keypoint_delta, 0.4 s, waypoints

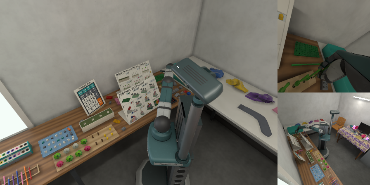R 285 1083 1459, 0 100 0, 21 0 98, 4, tips 15 36 124, 24 56 126, 6 55 125. Base. Camera 1192, -2 66 75, 100 3 0

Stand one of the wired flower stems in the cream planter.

R465424500502500505500499496t501507498i499495498m500498499 B500500500
